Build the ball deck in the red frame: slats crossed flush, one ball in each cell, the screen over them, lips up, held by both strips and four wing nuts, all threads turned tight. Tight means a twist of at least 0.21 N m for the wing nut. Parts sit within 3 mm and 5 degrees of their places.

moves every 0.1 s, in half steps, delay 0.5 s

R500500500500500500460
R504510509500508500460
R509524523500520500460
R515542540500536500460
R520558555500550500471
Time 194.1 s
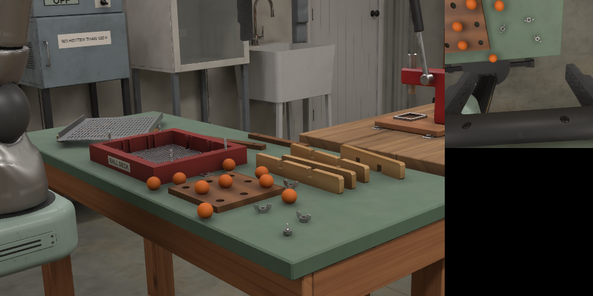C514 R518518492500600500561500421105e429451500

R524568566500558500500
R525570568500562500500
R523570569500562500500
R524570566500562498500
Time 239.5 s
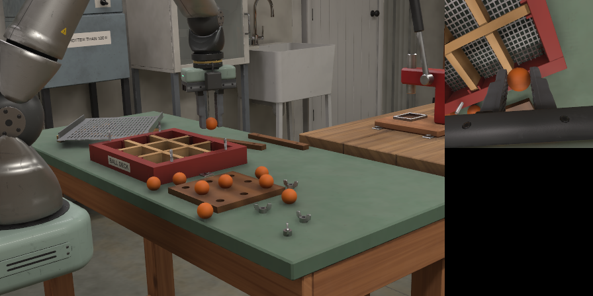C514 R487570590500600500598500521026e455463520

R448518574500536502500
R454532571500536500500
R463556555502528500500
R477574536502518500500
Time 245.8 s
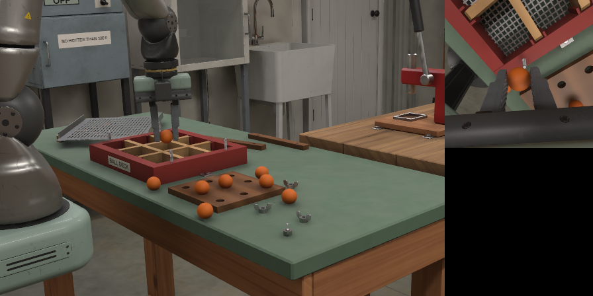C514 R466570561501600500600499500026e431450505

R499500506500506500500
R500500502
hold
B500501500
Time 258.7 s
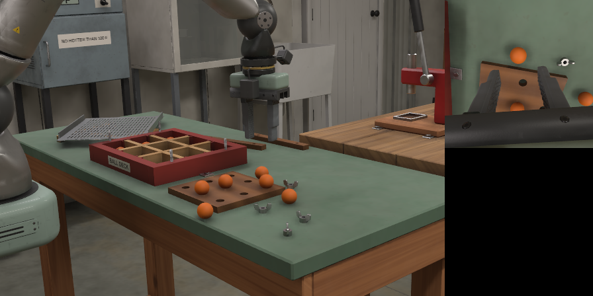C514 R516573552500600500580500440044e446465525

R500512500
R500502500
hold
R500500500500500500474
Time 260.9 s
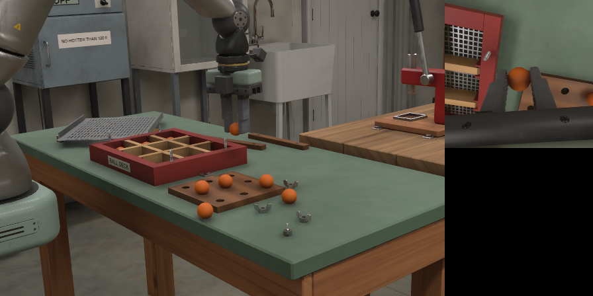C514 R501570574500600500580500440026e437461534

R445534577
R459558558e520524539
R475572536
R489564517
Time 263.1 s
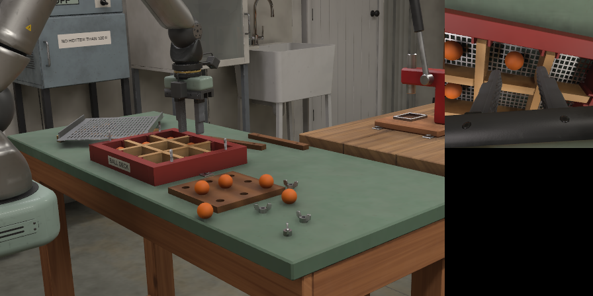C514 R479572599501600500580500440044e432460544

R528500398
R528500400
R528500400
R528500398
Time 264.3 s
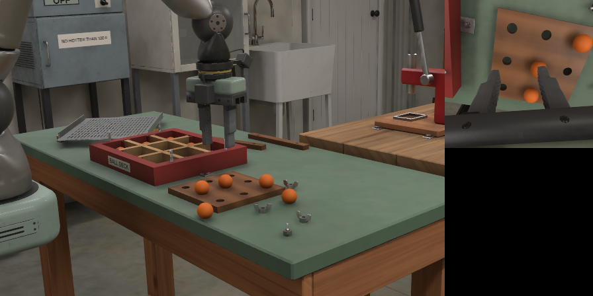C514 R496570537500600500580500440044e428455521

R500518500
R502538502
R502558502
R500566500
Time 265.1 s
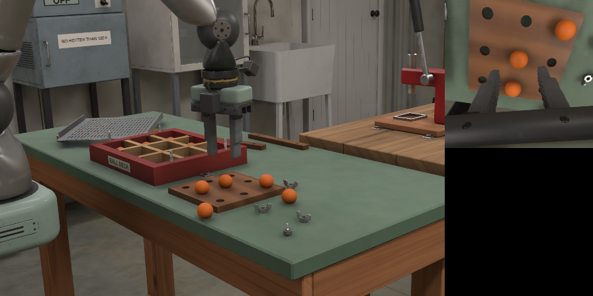C514 R498576532500600500580500440044e433457520

R500502500
hold
R500500500500500500474
hold
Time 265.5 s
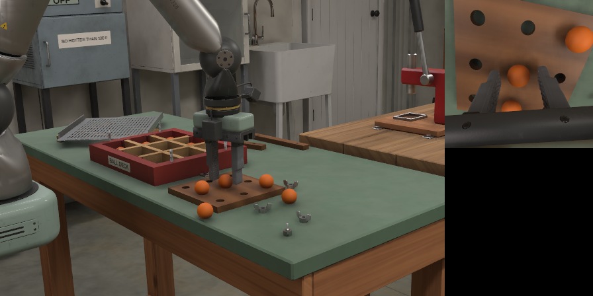C514 R498587532500600500580500440044e439461519

hold
hold
hold
hold
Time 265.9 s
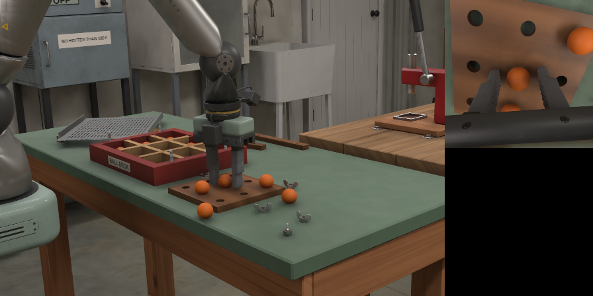C514 R498588532500600500580500440044e440461519

R500474500
R497448503
R481430518500498500490
R467426538
R447444558
R432472574
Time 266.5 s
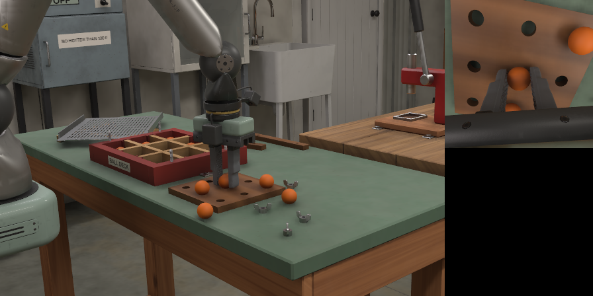C514 R498586532500600500580500440026e438460519

R427492581
R425498581
R425500581
R426500583
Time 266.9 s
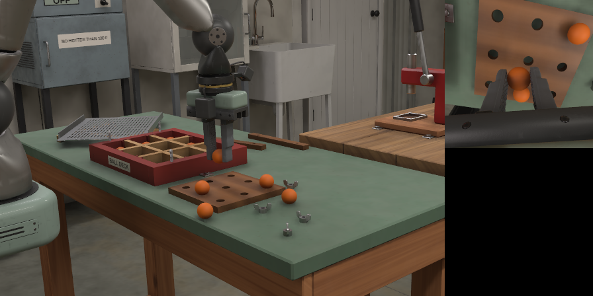C514 R491571540501600500580499441026e424454522

R426502583
R425506581
R427516579
R432530574
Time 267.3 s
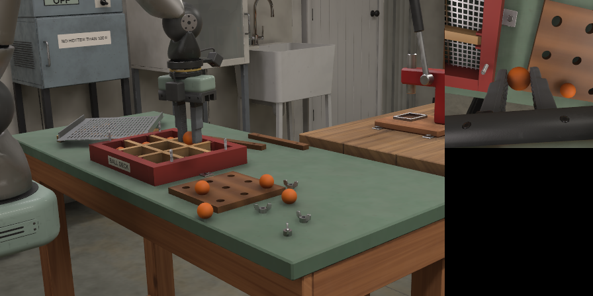C514 R475570558501600500580499440026e415451526

R447554560
R466572540
R482568520
R493550506
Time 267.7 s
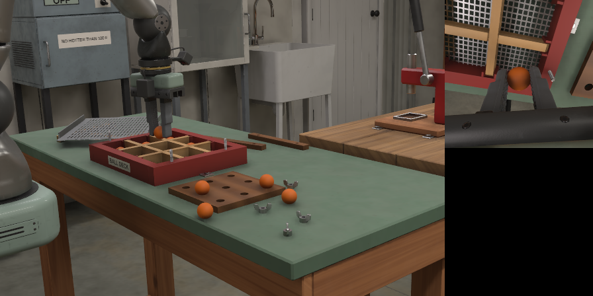C514 R460571573501600500580499440026e411450531

R500526500
R502512500500500500511
hold
hold
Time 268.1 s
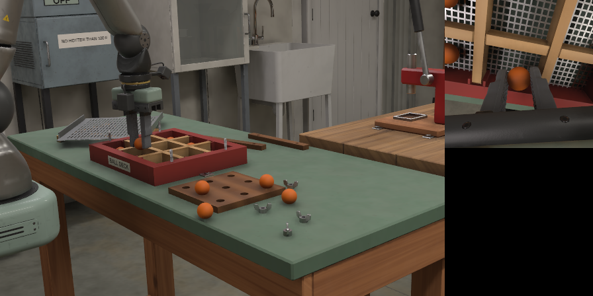C514 R450584585500600499580500441026e420454539

hold
hold
hold
R500478500
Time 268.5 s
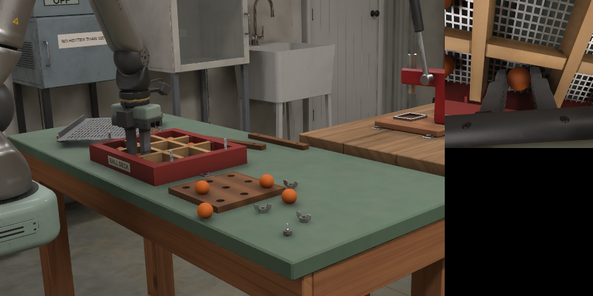C514 R450589585500600500580500440037e423456542

R500456498
R504432491
R512422481500500500507
R527438455
R543462432
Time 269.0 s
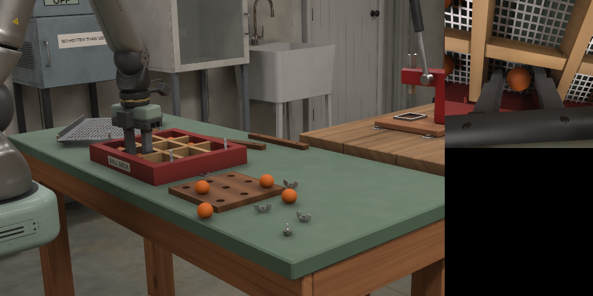C514 R450586585500600500580500441037e422455540

R551484420
R552496415
R552500415
R552500415
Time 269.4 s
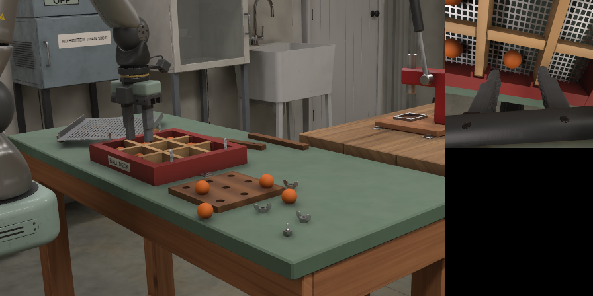C514 R454572578500600500580500440044e410450532

R552500415
R552500415
R551500414
R552500415
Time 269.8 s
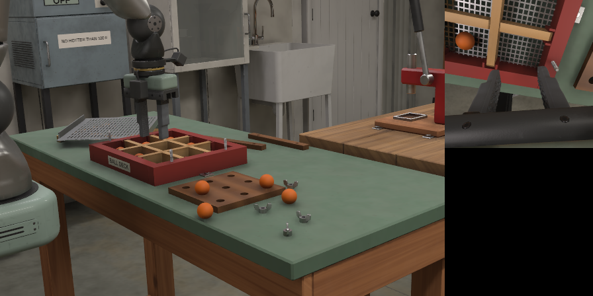C514 R464571562500600500580500440044e409449527

R552500417
R549500420
R538500437e522506479
R526500458e517504482
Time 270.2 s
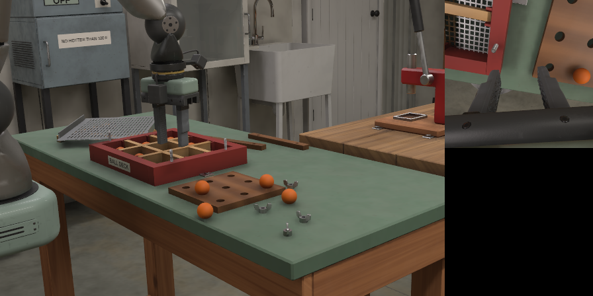C514 R475570543500600500580500441044e412450523

R514498479
hold
hold
hold
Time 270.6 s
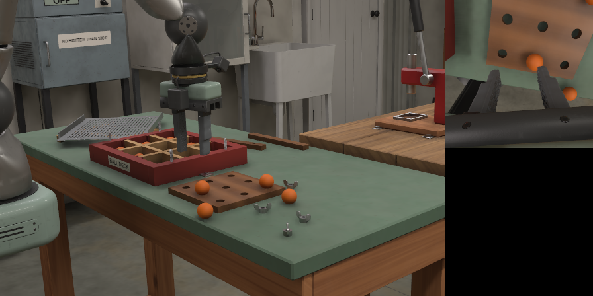C514 R485571526500600500580500440044e418452519

R500520500
R500540500
R500558500
R500566500
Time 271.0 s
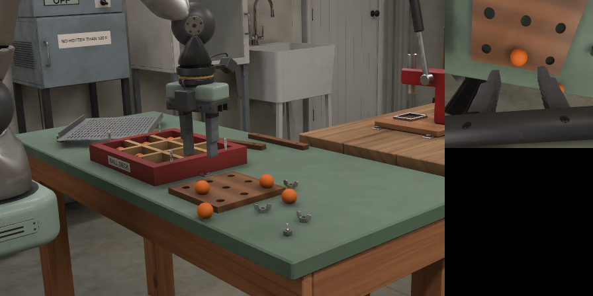C514 R487570524500600500580500440044e419452518

R500558500
R500540500
R498520500
R500508500
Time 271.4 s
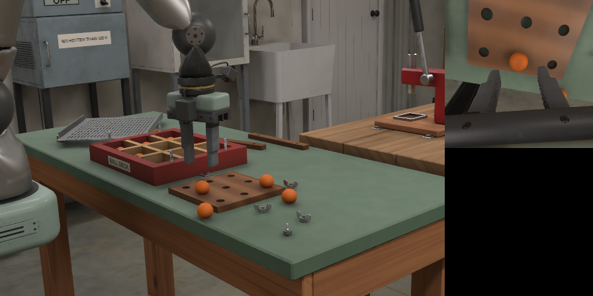C514 R487578523500600500580500440044e425454518

R500502500
hold
R500500500500500500474
hold
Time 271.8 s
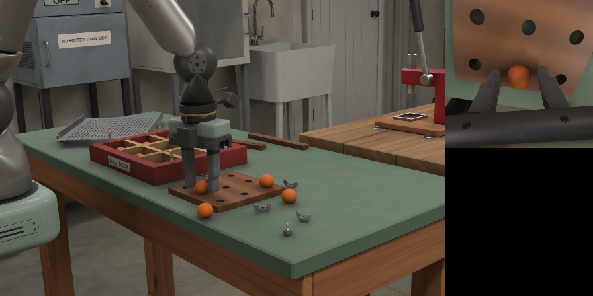C514 R487587524500600500580500440044e432457517

hold
hold
hold
hold
R500478500
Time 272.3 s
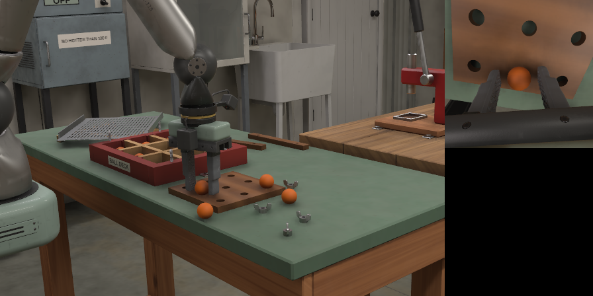C514 R487588524500600500580500440026e432457517

R499454504
R494432518
R487426537
R479442564500500500500
R473468585
R469488596
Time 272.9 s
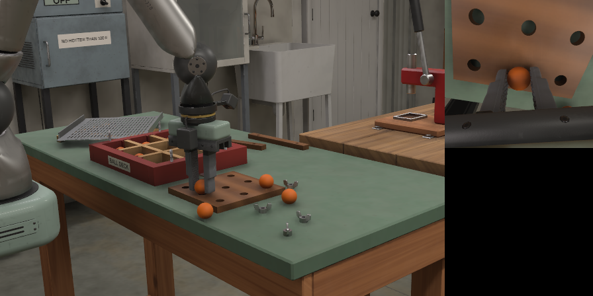C514 R487584524500600500580500440026e428455518

R468498599
R468500599
R468500599
R468500599
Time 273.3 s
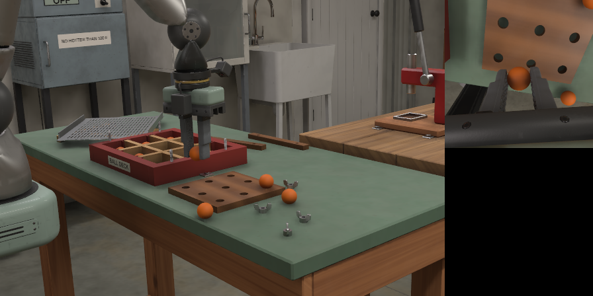C514 R484571534501600500580499440026e417451522

R467502597
R468504599
R467508597
R471520594
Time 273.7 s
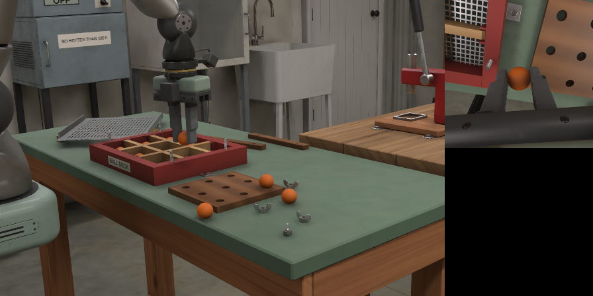C514 R476570559500600499580499440026e416451527

R472534588
R479556566
R486570542
R495562517e541526530
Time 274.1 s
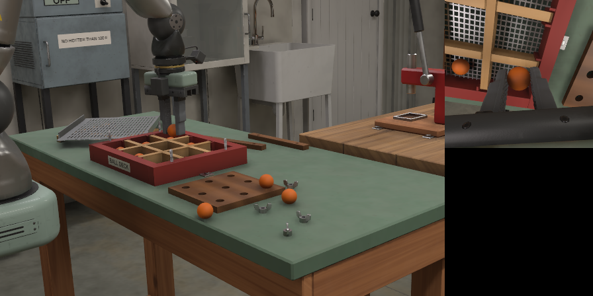C514 R469571580500600499580499440026e419453534

R499544504e530518516
R500524500
R500512500500500500511
hold
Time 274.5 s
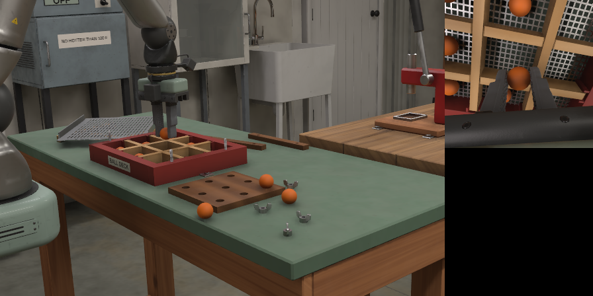C514 R464582595500600499580500440026e428458544

hold
hold
hold
hold
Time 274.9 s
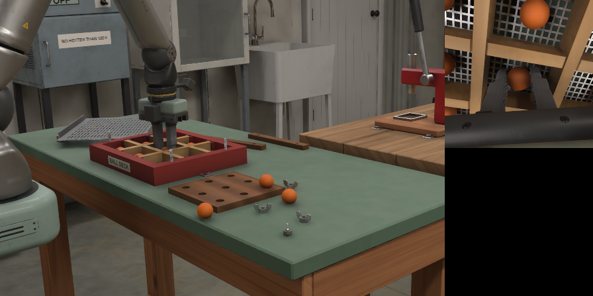C514 R464589596500600500580500440026e432461547

R500478500
R502452498
R505428495
R512420487500500500507
R533438460
R551466434
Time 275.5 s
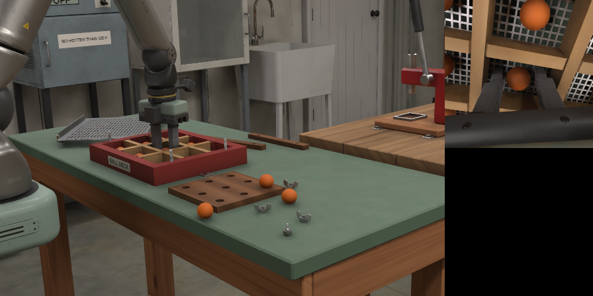C514 R464587596500600500580500440037e431460546

R563488423
R563498421
R565500419
R565500419
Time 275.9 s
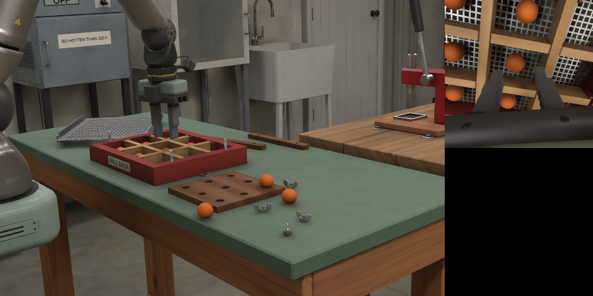C514 R466573593501600500580499440044e423455538

R565500421
R563500421
R565500421
R565500421
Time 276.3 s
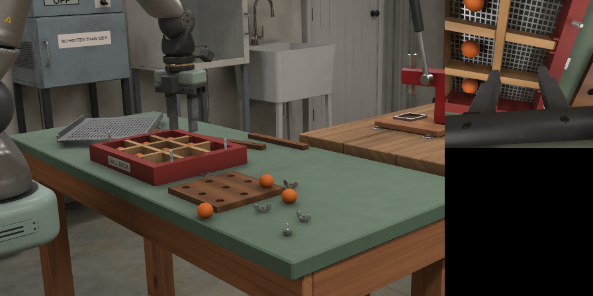C514 R479571576500600500580500440044e425454532

R565500421
R563500419
R563500421
R560500426
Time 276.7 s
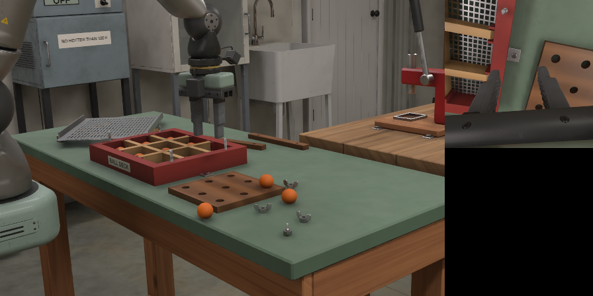C514 R493570558500600500580500440044e430456527

R547500441
R533500460
R516500480
hold
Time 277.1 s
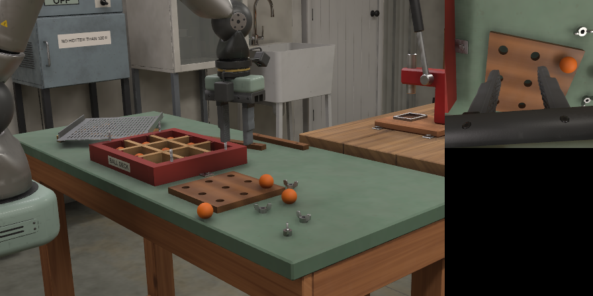C514 R507570541500600500580500440044e438459521

hold
hold
hold
R502518500
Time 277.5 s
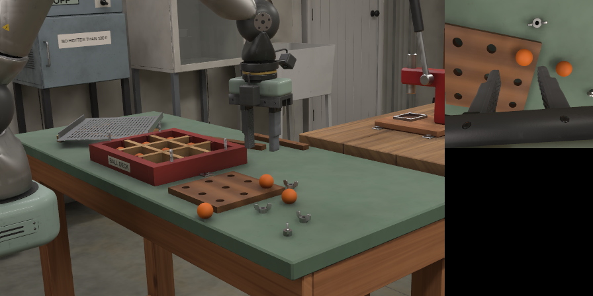C514 R517570529500600500580500440044e442462517

R502538500e519514492
R502558502
R500566500
R500558502
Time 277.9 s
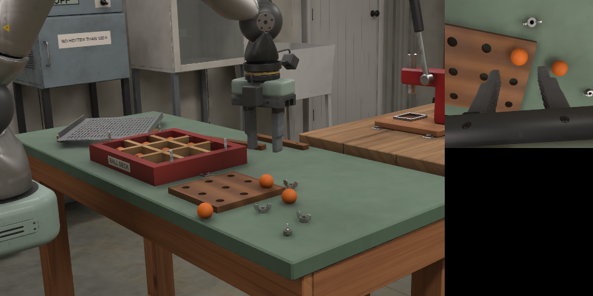C514 R517571529500600500580499440044e442462517

R500540500
R500522500
R500510500
hold
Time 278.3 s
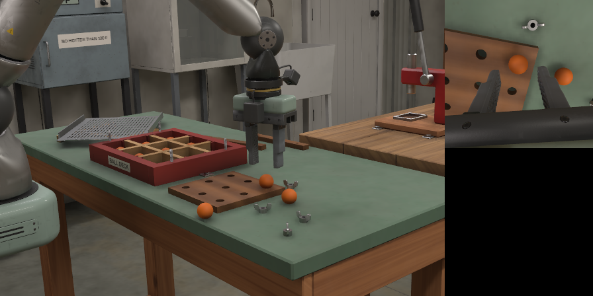C514 R517583529500600500580500440044e448466517

hold
R500500500500500500474
hold
hold
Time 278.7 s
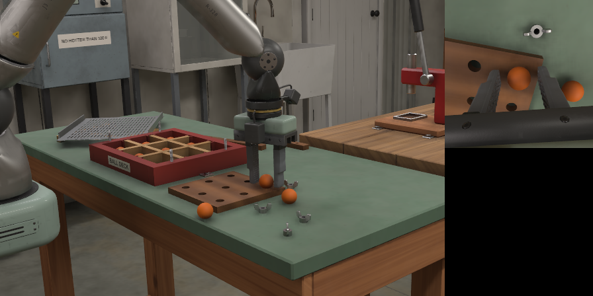C514 R517588529500600500580500440044e451469517

hold
hold
hold
R500478500
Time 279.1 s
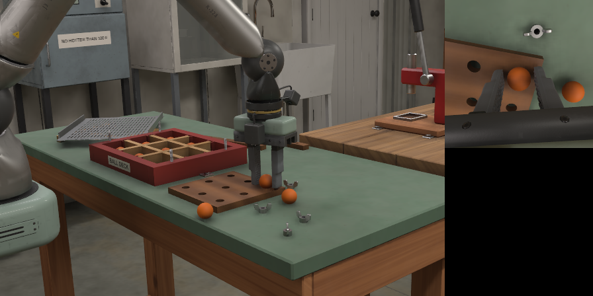C514 R517588529500600500580500440027e451469517

R498454502
R488432513
R476426530
R458442552
R443466569
R437486577
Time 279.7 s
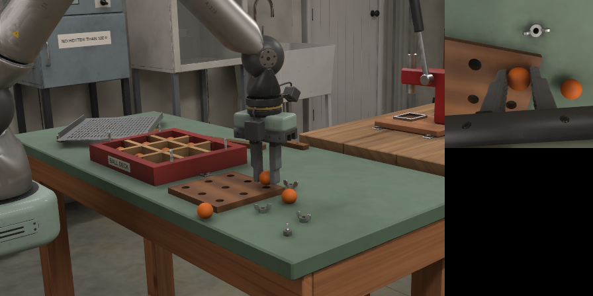C514 R517581530501600500580499440026e448467517

R435496579
R435502579
R435502579
R435502579
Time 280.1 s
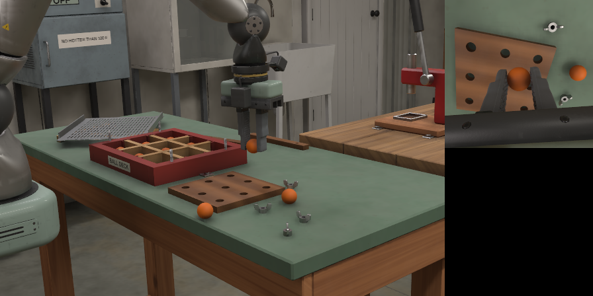C514 R509571540501600500580499440026e437459521

R435506577
R438520574
R443536569
R458558552
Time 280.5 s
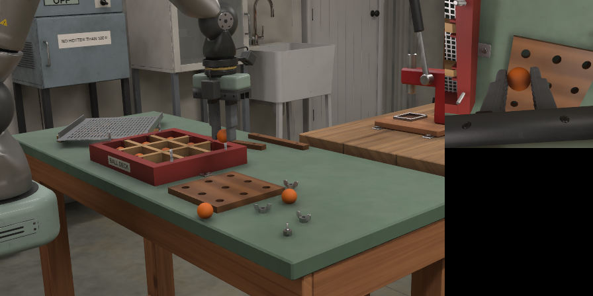C514 R494570557501600499580499440026e429456527

R474570532
R489562515
R497544505
R500524500
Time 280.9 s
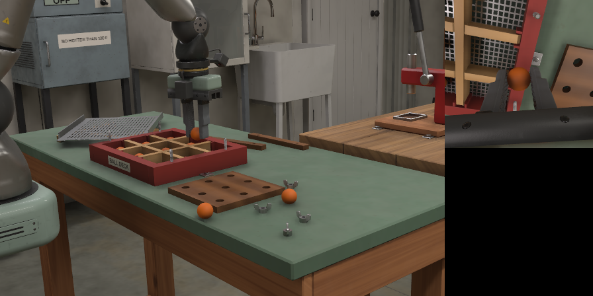C514 R481575574500600499580499440026e427456533

R500510500500500500511
R500504498
hold
hold
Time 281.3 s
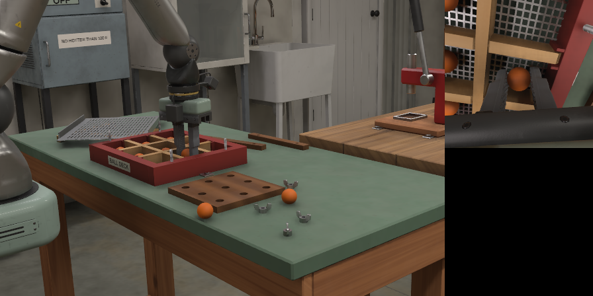C514 R477588578500600500580500440026e434460539

hold
R500474500
R500448498500500500507
R501426485
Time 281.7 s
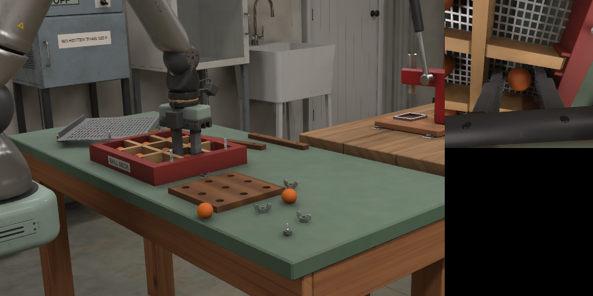C514 R477589578500600500580500440037e435461539

R506420468
R509440437
R513468407
R516490394
R516498392500500500500
